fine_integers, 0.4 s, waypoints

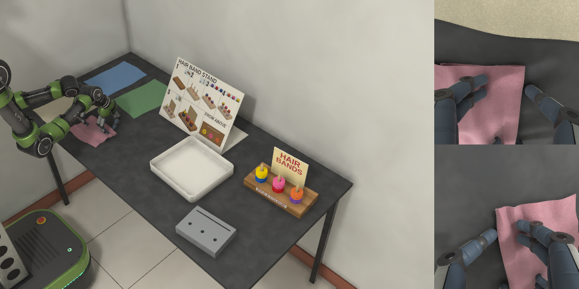R 542 -97 802, -9 0 -100, -99 5 9, 27, tips 0 -23 145, 12 22 147, -12 22 146. L 529 28 799, -2 0 -100, 100 -2 -2, 56, tips 0 36 146, 12 -36 147, -12 -37 147. Base. Camera -278 -1570 2214, 53 50 -69, 69 -73 0
54163,-9729,80152,21216,-22308,-967,2744,0,-2268,14524,1151,2193,14654,-1152,2180,14619,52869,2844,79877,-22338,-21930,254,5552,0,3635,14559,1151,-3583,14661,-1152,-3672,14668,0,0,0

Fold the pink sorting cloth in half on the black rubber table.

54191,-9800,79988,21223,-22316,-961,2742,0,-2296,14532,1151,2129,14635,-1151,2162,14624,52790,2838,79869,-22337,-21930,257,4772,0,3511,14515,1151,-3401,14567,-1151,-3356,14672,-5,6,0
